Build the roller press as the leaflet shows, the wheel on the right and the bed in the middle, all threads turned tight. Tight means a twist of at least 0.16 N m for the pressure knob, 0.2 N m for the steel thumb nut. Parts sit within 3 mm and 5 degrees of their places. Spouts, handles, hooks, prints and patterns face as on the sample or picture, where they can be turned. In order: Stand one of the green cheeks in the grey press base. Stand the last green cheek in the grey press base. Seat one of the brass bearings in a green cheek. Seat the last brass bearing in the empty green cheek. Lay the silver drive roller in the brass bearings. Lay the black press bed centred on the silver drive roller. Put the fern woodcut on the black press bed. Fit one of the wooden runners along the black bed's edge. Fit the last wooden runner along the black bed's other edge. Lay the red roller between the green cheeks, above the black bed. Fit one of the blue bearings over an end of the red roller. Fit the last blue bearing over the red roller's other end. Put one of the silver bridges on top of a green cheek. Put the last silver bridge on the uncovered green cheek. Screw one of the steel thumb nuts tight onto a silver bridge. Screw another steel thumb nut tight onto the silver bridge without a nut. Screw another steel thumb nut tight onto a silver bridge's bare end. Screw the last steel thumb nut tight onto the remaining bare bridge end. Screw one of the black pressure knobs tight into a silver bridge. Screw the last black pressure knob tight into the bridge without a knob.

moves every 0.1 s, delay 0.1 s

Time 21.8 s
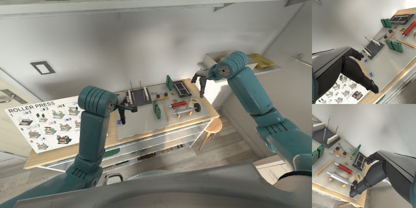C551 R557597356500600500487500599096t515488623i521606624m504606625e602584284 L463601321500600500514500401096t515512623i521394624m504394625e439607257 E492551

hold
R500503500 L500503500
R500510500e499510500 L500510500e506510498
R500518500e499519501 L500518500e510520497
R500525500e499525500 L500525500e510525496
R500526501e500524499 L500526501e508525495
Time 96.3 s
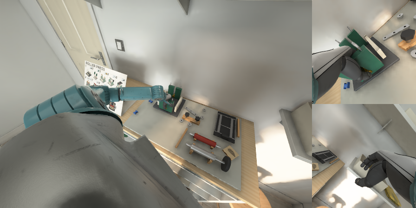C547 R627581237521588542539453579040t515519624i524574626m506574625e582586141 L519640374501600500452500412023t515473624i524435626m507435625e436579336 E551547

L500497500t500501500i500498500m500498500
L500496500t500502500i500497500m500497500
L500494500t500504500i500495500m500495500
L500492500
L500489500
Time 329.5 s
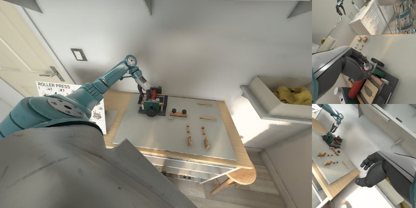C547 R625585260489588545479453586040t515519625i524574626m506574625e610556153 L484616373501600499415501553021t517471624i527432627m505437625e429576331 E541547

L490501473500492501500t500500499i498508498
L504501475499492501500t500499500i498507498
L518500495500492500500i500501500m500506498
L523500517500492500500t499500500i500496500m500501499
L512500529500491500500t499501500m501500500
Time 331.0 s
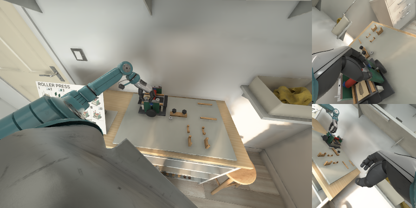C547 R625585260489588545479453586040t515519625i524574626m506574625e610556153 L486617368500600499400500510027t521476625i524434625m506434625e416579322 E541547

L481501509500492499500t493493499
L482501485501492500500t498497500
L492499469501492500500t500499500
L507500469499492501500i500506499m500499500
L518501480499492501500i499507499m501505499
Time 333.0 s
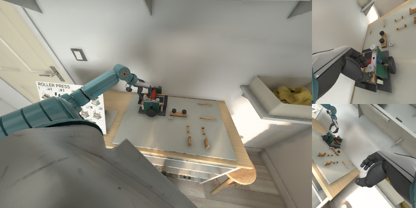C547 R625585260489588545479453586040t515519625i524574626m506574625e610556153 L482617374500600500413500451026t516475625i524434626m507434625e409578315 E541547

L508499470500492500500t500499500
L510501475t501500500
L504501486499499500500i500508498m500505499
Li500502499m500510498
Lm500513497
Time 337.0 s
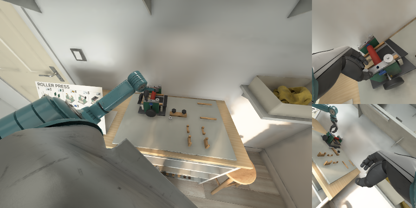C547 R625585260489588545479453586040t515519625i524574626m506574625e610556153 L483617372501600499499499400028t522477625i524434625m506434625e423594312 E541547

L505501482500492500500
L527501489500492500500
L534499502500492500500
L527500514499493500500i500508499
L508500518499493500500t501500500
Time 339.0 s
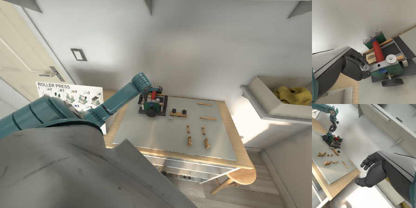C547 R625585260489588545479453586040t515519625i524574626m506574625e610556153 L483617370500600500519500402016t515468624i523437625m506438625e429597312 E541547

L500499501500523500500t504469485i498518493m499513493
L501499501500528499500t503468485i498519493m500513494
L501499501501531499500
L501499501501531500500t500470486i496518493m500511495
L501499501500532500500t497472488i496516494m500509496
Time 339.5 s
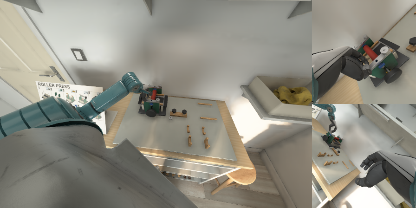C547 R625585260489588545479453586040t515519625i524574626m506574625e610556153 L483617370500600500473500404012t521467623i525437625m505441623e418591310 E541547

L502499500500532499500t494474489m501507497
L502499500500532499500t493475489i498516494m501505497
L502499500500531500500t491477490i498516494m501505498
L501500499500495500500t489477490m501503498e502504499
Lt487477490m501502499
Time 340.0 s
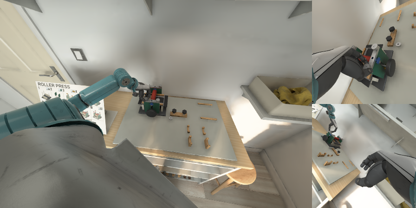C547 R625585260489588545479453586040t515519625i524574626m506574625e610556153 L483617370500600500430500429011t525466623i524436625m505444623e408581311 E541547

Lt486477490
hold
hold
L501500501500498500500t496483494i497511496
L501500501500497500500t498494498i499504499m500502499
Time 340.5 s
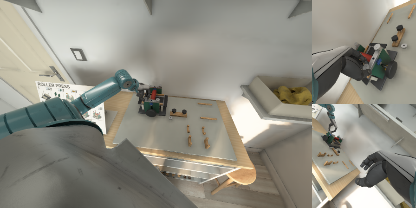C547 R625585260489588545479453586040t515519625i524574626m506574625e610556153 L483617370500600500442500418013t519467623i525436625m505441624e410584310 E541547

L501500500500500500500t501500500i500499500m500499500
L501499500500503500500t500501500i500499500
L501498500t500501500i500498500m500497500
L501496500t499501500i500498500m500497500
L501494500t499503499i500496500m500496500
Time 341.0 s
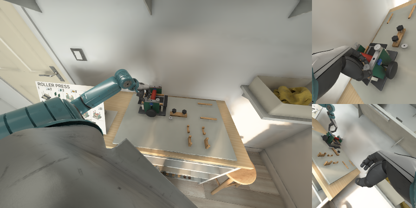C547 R625585260489588545479453586040t515519625i524574626m506574625e610556153 L483617370500600500442500419019t521470624i525434625m505439624e410584310 E541547

L500492500i500498500m500497500
L499489500
L499488500t498502501m501498501
L500489500t496502501i499500500m501497501
L500491500
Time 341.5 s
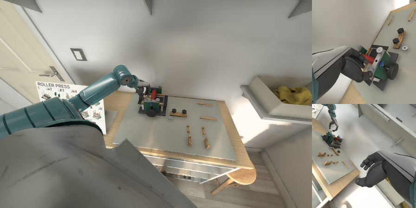C547 R625585260489588545479453586040t515519625i524574626m506574625e610556153 L483611370500600500442501419025t519473624i525432625m505434624e409582312 E541547

L500495500t497501501
hold
Lt499500500
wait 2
L510501498
L521502497
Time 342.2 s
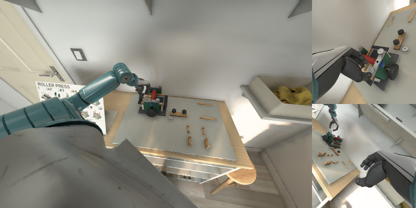C547 R625585260489588545479453586040t515519625i524574626m506574625e610556153 L483610370500600500442500419028t516475624i524431625m506432625e409581313 E541547

L532502496
L537503495
L536505495499500500500
L531508495
L519513497500500500500
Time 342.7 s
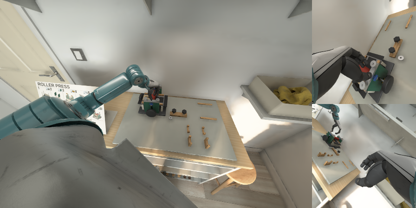C547 R625585260489588545479453586040t515519625i524574626m506574625e610555153 L498611368500600500442500419028t516475624i524431625m506432625e421585320 E541547

L507516499
L500512500
hold
hold
hold
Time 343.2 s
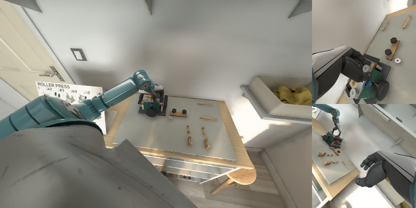C547 R625585260489588545479453586040t515519625i524574626m506574625e610556153 L503617367500600500442500419028t516475624i524431625m506432625e425589319 E541547

L500500500500501500500t500496500i500505500m501504500
L500500500500502500500
L500500500500504500500t499496500i500505500m500504500
L500500500500507500500t499496500i500505500m500504500
L499500500500511500500t500495499i499503499m500502499
L499500500500515500500t502481494i498509497m500508497
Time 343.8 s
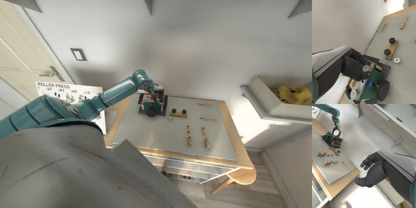C547 R625585260489588545479453586040t515519625i524574626m506574625e610556153 L503617367500600500437500422020t515471624i524436626m506436625e424588319 E541547

L500500499500522500500t504469486i497516494m499514493
L500500499500527500500t504466484i497519493m499516493
L501499500500529499500t503466484i497520492m499517492
L501499499500530499500
L501499499500531500500t499468485m500514493
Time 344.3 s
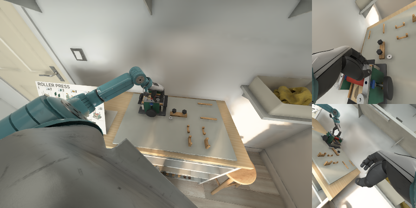C547 R625585260489588545479453586040t515519625i524574626m506574625e610556153 L503617367500600500409500458013t521467623i523437625m505440624e420581323 E541547

L501499498500531500500t496470486m500512494
L502499497499531500500t493473488i498518493m501510495
L501499496499531500500t490475490i498517494m501507497
L501499496500531500500t488477490m501506497
L500499498501530500500t488478491i498514495
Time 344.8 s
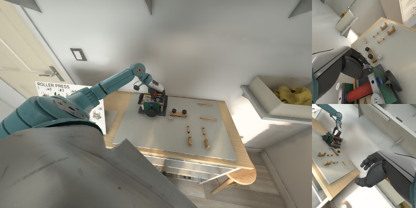C547 R625585260489588545479453586040t515519625i524574626m506574625e610556153 L503617367500600499401500512012t523466623i524439625m506440624e427579328 E541547

L500499501500523500500t488480492i498509497
L500499501500515500500t487482492i499507497m501511495
L501499503501511500500t488483493i499504498m500511495
L501499504501510500500t488484493
L501499504501510501500t488483493m499512495
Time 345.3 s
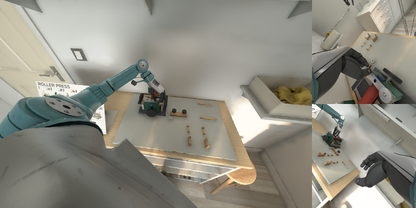C547 R625585260489588545479453586040t515519625i524574626m506574625e610556153 L503617366500600499409501542009t521465623i523443623m507438625e433578331 E541547

L502499504501511501500t487482492i499505499
L502499505501518500500t487481491m500513494
L502499505500526500500t497478491i499509497
L503499505501529500500t497480492m500513495
L503498504501528500500t495483493i499506498
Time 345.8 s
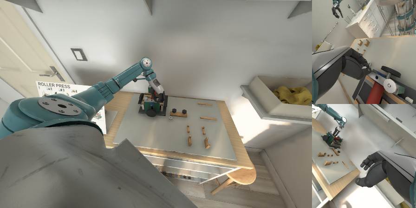C547 R625585260489588545479453586040t515519625i524574626m506574625e610556153 L503617366500600499426501567004t523461622i523446623m506438625e441577335 E541547

L502499504501518500500t492491496i499505498m499511496
Lt491494498i499504499m499509497
L502498504501501500500t490498500i499503499m499507498
Lt490501501i499502500m500505498
Lt489504502i500501500m500504499
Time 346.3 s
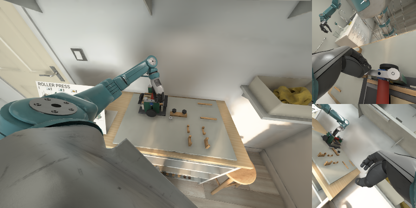C547 R625585260489588545479453586040t515519625i524574626m506574625e610556153 L503617366500600499446501584000t527455621i523444624m506441625e448575337 E541547

L501497505t489506502i500499500m500502499
L501494505t489508502i500499500
L502490505t489508503m500501500e500491504
L502487505t489509503i500499501e499489505
L502489504t489506502e500492504
L502491501t494501500i500499500e500496502
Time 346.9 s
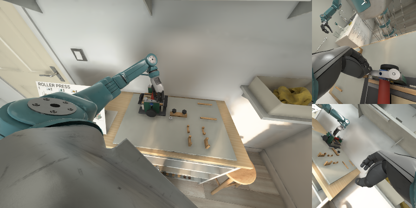C547 R625585260489588545479453586040t515519625i524574626m506574625e610556153 L503614367500600499446501584006t522463624i523443625m506440626e448573338 E541547

L500494499t498502501i500498500m500499500
hold
hold
hold
Lt500501500
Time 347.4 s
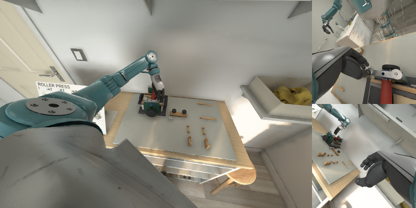C547 R625585260489588545479453586040t515519625i524574626m506574625e610556153 L503611367500600500446500584011t515466625i523440625m506440625e447571338 E541547

L499500500t500506500i500494500m500494500
Lt500508500i500491500m500492500
Lm500493500
hold
hold
hold
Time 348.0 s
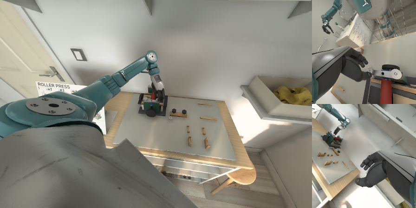C547 R625585260489588545479453586040t515519625i524574626m506574625e610556153 L503611367500600500446500584027t515474625i523431625m506432625e447571338 E541547

hold
L500506501
L500512501
L500514500
L500512500501500500500
L501507500
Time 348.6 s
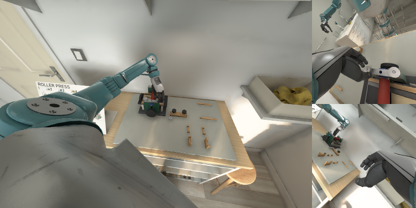C547 R625585260489588545479453586040t515519625i524574626m506574625e610556153 L503616367500600500446500584027t515474625i523431625m506432625e447572338 E541547

hold
L500500500
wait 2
L500500500500494500500
L500500500500486500500
L500500500500471500500
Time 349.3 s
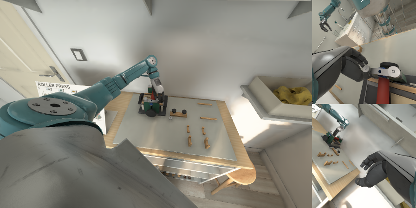C547 R625585260489588545479453586040t515519625i524574626m506574625e610556153 L503617367500600501443499582027t515474625i523431625m506432625e446573337 E541547

L500500500500457500500
L499500500500451500500
L499499500500450499500
L500499500500449499500
L500500500500449499500
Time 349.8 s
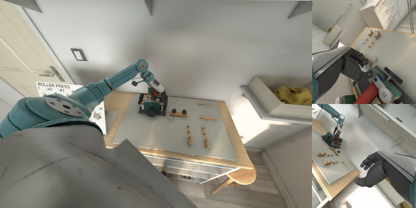C547 R625585260489588545479453586040t515519625i524574626m506574625e610556153 L503617367499600501403499524027t515474625i523431625m506432625e428576330 E541547

L501500500500449499500
L501499499500453499500
L501499500500470498500
L500500501500488499500
hold
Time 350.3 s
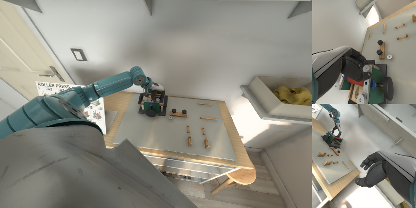C547 R625585260489588545479453586040t515519625i524574626m506574625e610556153 L503616367500600501416500446027t515474625i523431625m506432625e417575325 E541547

L500500500
hold
Lt500493500i500504500m500505500
L500501500500501500500
L500501500500503500500t500494500i500504500m500505500
L500500500500506500500t500499499i500504500m500505500
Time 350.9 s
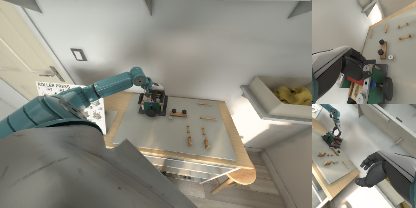C547 R625585260489588545479453586040t515519625i524574626m506574625e610556153 L503617367500600501417500445020t515470625i523434625m506435625e417575325 E541547

L500500500500509500500t500497499i501500500m500501500
L500500500499513500500t501484495i499506498m500506497
L500500500499519500500t503471489i498511496m499512494
L500500500500527500500t503466485i498515495m499516492
L501500500500532500500t502467485i498515495
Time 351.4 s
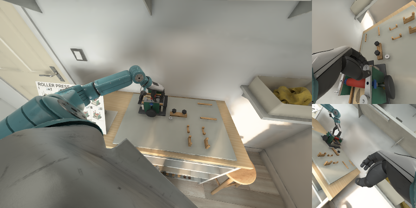C547 R625585260489588545479453586040t515519625i524574626m506574625e610556153 L503617367499600500407500463016t517468624i523437625m506437625e418574326 E541547

L501500499500533500500t500468485
L501499499500529500500t497469485
L501499499500521500500t495470487m500513494
L501499498500514500500t493472488i498514495m500512495
L501499499500512500500t491473488m500510495
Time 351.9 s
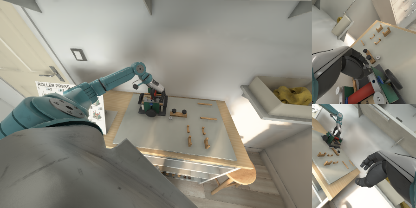C547 R625585260489588545479453586040t515519625i524574626m506574625e610556153 L503617367500600500401500513013t523466624i523436625m505440624e424574329 E541547

L501499499500512500500t490476490i498512496m501510496
L501499500500512500500t489477491i499510497m501509496
L501500500500516501500t487478491
L500500500500525501500t486479491i499508497m501509496
L500500500500498500500t485480491m501509496
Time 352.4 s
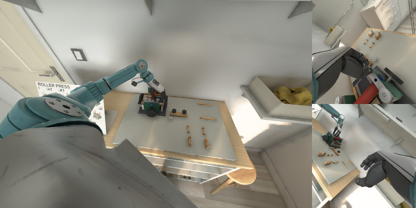C547 R625585260489588545479453586040t515519625i524574626m506574625e610556153 L503617367500600500406500535012t524465624i524438625m505438625e430575332 E541547

Li499507498
Li499506498
hold
hold
L500500500500500500500t487478491i499507498m500512495
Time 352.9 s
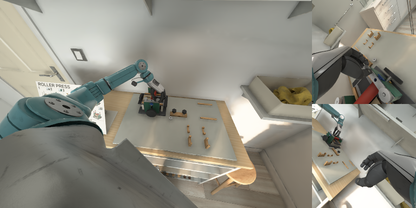C547 R625585260489588545479453586040t515519625i524574626m506574625e610556153 L503617367500600500406500533013t521466624i524439624m506437625e429575332 E541547

hold
hold
Li498506498
L500500500500500500500
hold
hold
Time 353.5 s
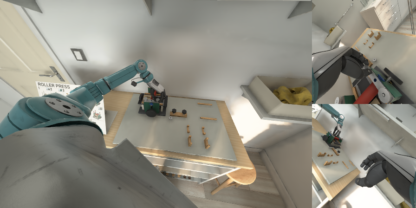C547 R625585260489588545479453586040t515519625i524574626m506574625e610556153 L503617367500600500405500532013t521466624i524439624m506437625e428575331 E541547

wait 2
L501500501500500500500t494488496i500504499m500507497
L501500501500499500500t499499500i500501500m500501500
L501500501500501500500t500501500i500499500m500499500
L501500501500503500500t499501500i499498500m500498500
L501498501500503500500t498502500i499498500m500497500
L500496501t498502500i500497500m500497500
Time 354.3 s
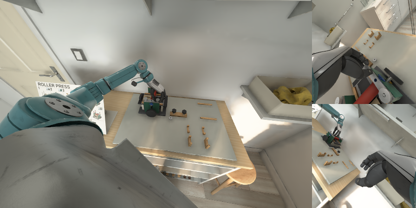C547 R625585260489588545479453586040t515519625i524574626m506574625e610556153 L503617367500600500405500532017t523468624i524437625m505436625e429575332 E541547

L500494501t498503500i500496500m500496500
L500492500t498503499i500496500m500499500
L500489499i500499500
L500487499t497503500m501500500
L500488500t496502500
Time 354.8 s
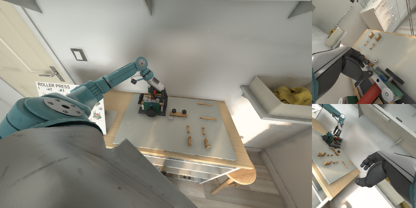C547 R625585260489588545479453586040t515519625i524574626m506574625e610556153 L503613367500600500406501534025t520472624i524432625m505432625e429574332 E541547

L500492500i500499500
L500496500t497501500
hold
hold
hold
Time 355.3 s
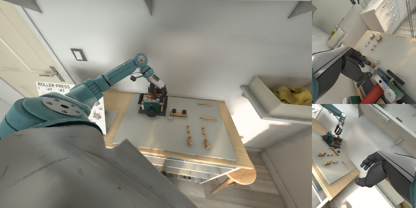C547 R625585260489588545479453586040t515519625i524574626m506574625e610556153 L503609367500600500406500534027t515474624i524432625m506432625e429573333 E541547

hold
L509494496500505501500t500503500i500497500m500497500
L519490490500511501500
L531492483500518500500
L537500480500522500500
L536520481500521500500
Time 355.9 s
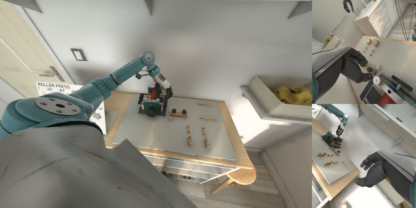C547 R625585260489588545479453586040t515519625i524574626m506574625e610556153 L512607362500600500414500551033t515477624i524429625m506429625e437573335 E541547

L529542484500517500500
L520555489500512500500
L513557493501507500500
L508550495501504499500
L506540496500503499500
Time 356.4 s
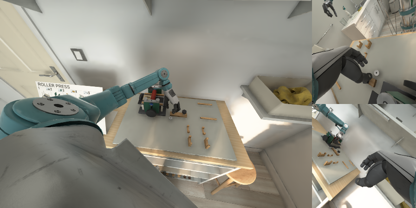C547 R625585260489588545479453586040t515519625i524574626m506574625e610556153 L524630356499600500429500570033t515477624i524429625m506429625e453581333 E541547

L504528498500503500500
L503519499
L502509500
L500503499
hold
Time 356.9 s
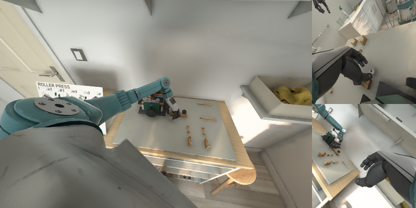C547 R625585260489588545479453586040t515519625i524574626m506574625e610556153 L526641355500600500431500572033t515477624i524429625m506429625e459585331 E541547

hold
hold
L499509501
L499518501
L499520500
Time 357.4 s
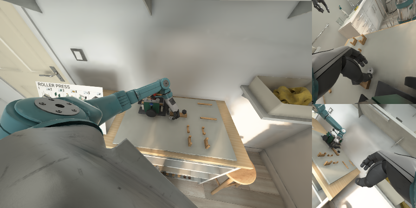C547 R625585260489588545479453586040t515519625i524574626m506574625e610556153 L526644355500600500431500572033t515477624i524429625m506429625e459585330 E541547

L500516500
L500509500
hold
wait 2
Lt500495500i500503500m500505500
hold
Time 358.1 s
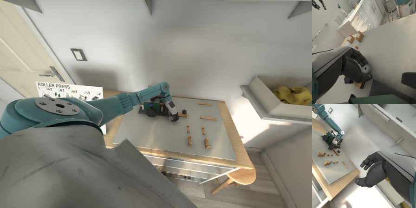C547 R625585260489588545479453586040t515519625i524574626m506574625e610556153 L526649355500600500431500572033t515477624i524429625m506429625e461587329 E541547

Li500503500m500505500
Lt500496500i500503500m500505500
Li500503500m500505500
Lt500497500i500503500m500505500
Lt500501500i500503501m500500499
